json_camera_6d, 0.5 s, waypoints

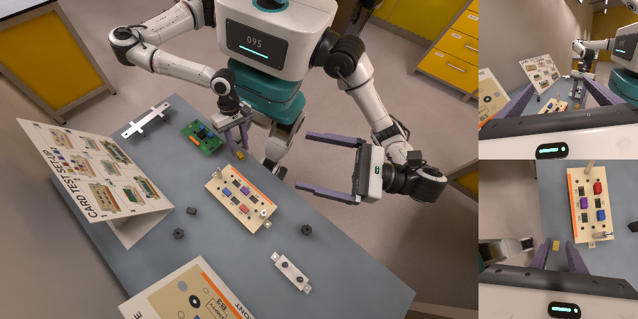R 2 -37 796, 18 71 68, -85 46 -26, 40. L 165 1 537, -95 -22 23, 29 -88 37, 128. Base. Camera 754, 1 -47 -88
{"right": {"position": [0.002, -0.037, 0.796], "rotation": [0.495, 0.533, -0.687, -0.851, 0.459, -0.256], "gripper": 0.040}, "left": {"position": [0.165, 0.001, 0.537], "rotation": [-0.125, -0.414, -0.901, 0.292, -0.884, 0.365], "gripper": 0.128}, "base": [0.000, 0.000, 0.000]}

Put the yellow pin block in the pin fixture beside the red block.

{"right": {"position": [0.001, -0.041, 0.805], "rotation": [0.496, 0.538, -0.681, -0.850, 0.461, -0.255], "gripper": 0.040}, "left": {"position": [0.164, 0.001, 0.537], "rotation": [-0.126, -0.414, -0.902, 0.292, -0.884, 0.365], "gripper": 0.128}, "base": [0.000, 0.000, -0.001]}
